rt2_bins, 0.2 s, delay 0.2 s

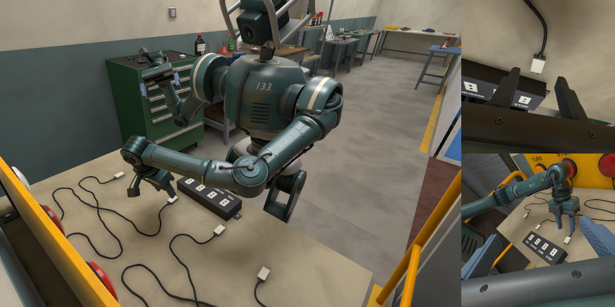R 241 -273 325, 53 80 -30, 75 -60 -28, 110. L 391 -101 69, -38 -5 -93, 13 -99 0, 50. Base. Camera 753 439 611, -67 -52 -53, -63 77 4

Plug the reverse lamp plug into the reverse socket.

0 128 128 128 128 128 128 0 121 127 114 126 140 128 140 128 128 128
